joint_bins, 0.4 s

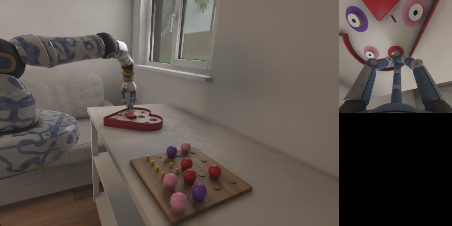R joints -32 74 52 49 -57 72 -52, 478 493 69, 10 1 -99, -56 82 -5, 0, tips 0 -6 146, 6 5 147, -5 9 148. Torso joints 534. Camera 287 -603 352, 36 89 -27, 93 -36 8

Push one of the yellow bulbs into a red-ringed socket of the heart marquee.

143 109 130 157 132 125 134 61 128 112 130 145 138 131 110 137 131 128
